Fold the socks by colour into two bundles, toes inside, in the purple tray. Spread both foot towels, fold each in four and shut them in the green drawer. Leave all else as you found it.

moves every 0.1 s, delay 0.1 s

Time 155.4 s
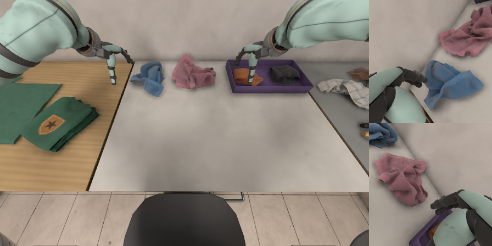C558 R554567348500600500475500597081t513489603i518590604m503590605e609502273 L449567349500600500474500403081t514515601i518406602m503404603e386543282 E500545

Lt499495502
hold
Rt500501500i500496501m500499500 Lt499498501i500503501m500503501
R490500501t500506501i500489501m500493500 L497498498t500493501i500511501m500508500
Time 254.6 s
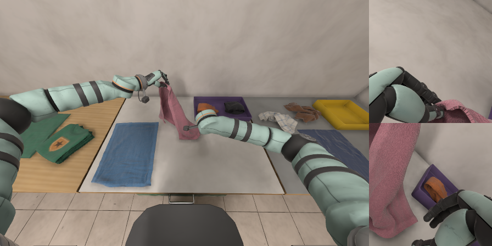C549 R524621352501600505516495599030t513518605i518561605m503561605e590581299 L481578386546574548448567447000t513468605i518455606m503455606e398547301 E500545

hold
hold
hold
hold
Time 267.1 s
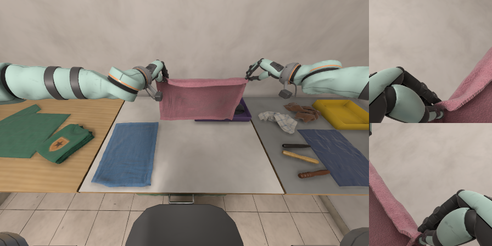C549 R565559367462577552455436562000t509530605i517538604m503544607e625521268 L483559366524577560472564428000t512468605i518455606m503455606e397528297 E500545

hold
hold
hold
B496496500
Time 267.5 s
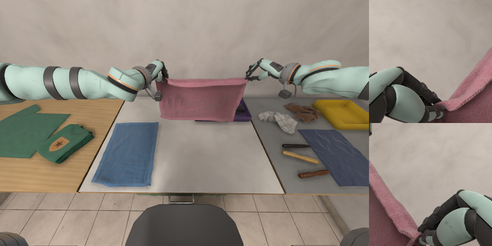C549 R565559367462577552455436562000t509530605i517538604m503544607e625521268 L483559366524577560472564428000t512468605i518455606m503455606e397528297 E500545

B488487500
B478476501
B469467502
B464462501
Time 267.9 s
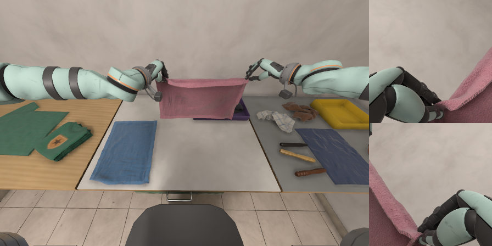C549 R566559366463577552455436563000t509530605i517538604m503544607e630521263 L484559365524577559473564428000t512468605i518455606m503455606e402527293 E500545

B463461501
L500499500 B467464501
B474471501
B483482501
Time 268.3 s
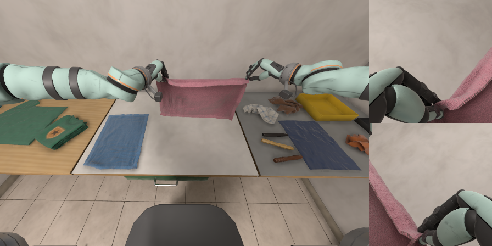C548 R564559368462576553456435562000t509530605i517538604m503544607e624521270 L483558367523577560472564429000t512468605i518455606m503455606e396528299 E500545

hold
hold
hold
hold
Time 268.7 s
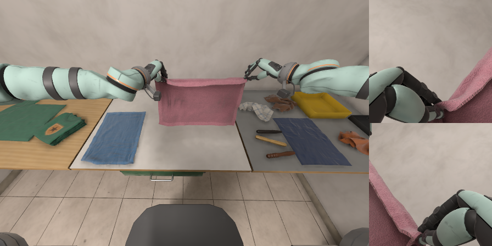C549 R564559368462577552455436562000t509530605i517538604m503544607e625521269 L482559367524577559473564428000t512468605i518455606m503455606e396528297 E500545

hold
hold
hold
hold
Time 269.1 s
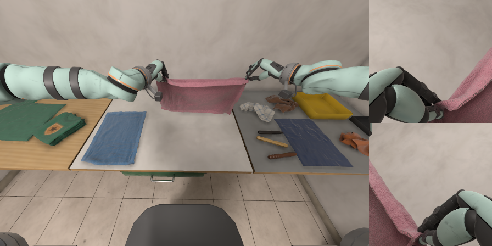C549 R565559367462576552456436562000t509530605i517538604m503544607e625521268 L483559366524577560472564429000t512468605i518455606m503455606e396528298 E500545

hold
hold
hold
hold
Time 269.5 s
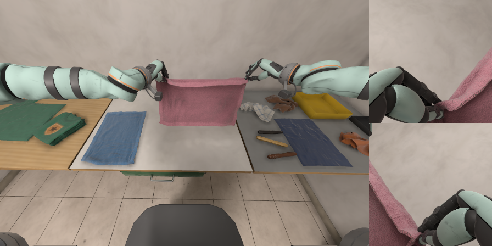C549 R565559367462577552455436562000t509530605i517538604m503544607e625521268 L483559366524577559472564428000t512468605i518455606m503455606e397528297 E500545

hold
L500498498
hold
hold
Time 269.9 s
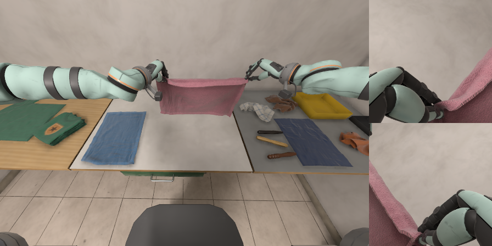C549 R565559367462577552455436562000t509530605i517538604m503544607e625521268 L483559366524577560472564428000t512468605i518455606m503455606e397528298 E500545

hold
hold
hold
hold
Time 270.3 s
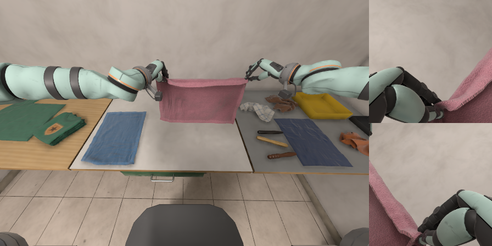C549 R565559367462577552455436562000t509530605i517538604m503544607e625521268 L483559366524577560472564428000t512468605i518455606m503455606e397528297 E500545

hold
hold
hold
hold
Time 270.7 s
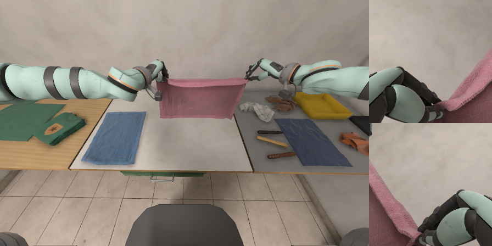C549 R565559367462577552455436562000t509530605i517538604m503544607e625521268 L483559366524577560472564428000t512468605i518455606m503455606e397528297 E500545

hold
hold
R498499500 L498498500
R494500506 L494500506
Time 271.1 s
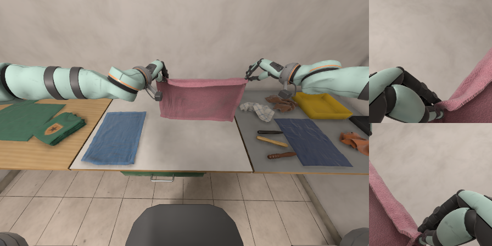C549 R565559367462577552455436562000t509530605i517538604m503544607e625522268 L483559366524577560472564428000t512468605i518455606m503455606e397528297 E500545

R489501514 L489502514501500500500
R485502520501500500500 L486503520
R483502523 L483503523
R482502524501500501500 L482503524501500499500
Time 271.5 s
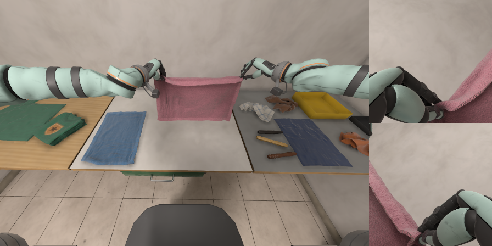C549 R560561375462576552455436562000t509530605i517538604m503544607e622525278 L479560373524576560472564429000t512468605i518455606m503455606e396530297 E500545

R482502524502500501500 L483503525502500499500
R483502524 L484503524e502505503
R485503523 L485503523e504503504
R486502520502501501500 L487504521502499500500e505506504
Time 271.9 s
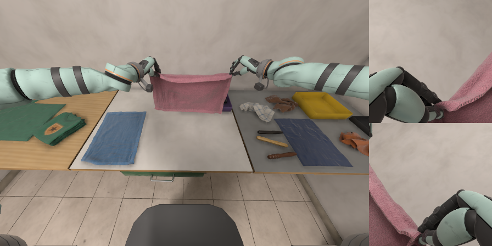C549 R552563386461575553456434561000t509530605i517537604m503544607e615529288 L472562385524575561473566430000t512468605i518455606m503455606e396533298 E500545

R489503518 L489505518e504509505
R493504516 L493504515501500499500
R494506513501500500500 L494506513
R495505512 L495505512501500500500
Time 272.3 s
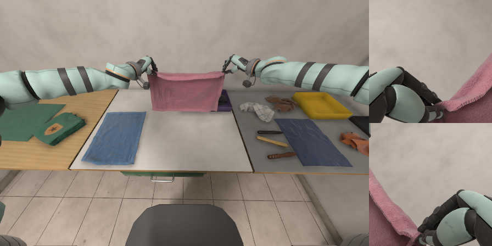C549 R548565394461574554457433560000t509530605i517537604m503544607e608531295 L468565393525574562473567431000t512468605i518455606m503455606e398536299 E500545

R495507511501500501500 L496507510501500500500
R495507510 L496507510
R496508509 L496508510501499499500
R497508509502500500500 L497508509502499499500
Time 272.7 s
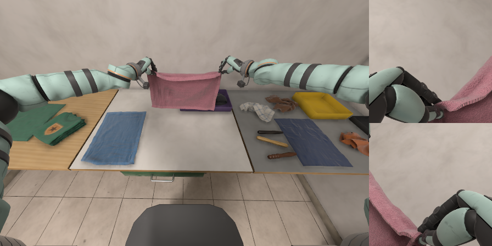C549 R546569400460574555457432560000t509530605i517537604m503544607e603533299 L466569399525574563473568431000t512468605i518455606m503455606e400541301 E500545

R497508509 L497508508
R497507508 L497507508501500500500
R497506506501501501500 L497507507
R497506506 L498506506501500500500
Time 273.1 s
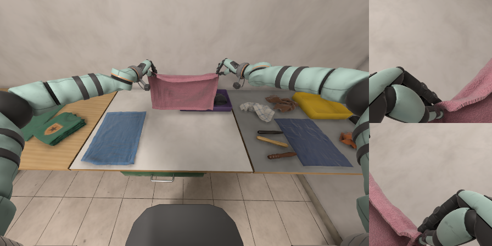C549 R545573404460573556457431559000t509530605i517537604m503544607e599536302 L464573403525573564474569432000t512468605i518455606m503455606e402545303 E500545

R497505505 L498504505
R499501502501500500500 L498502502
hold
hold
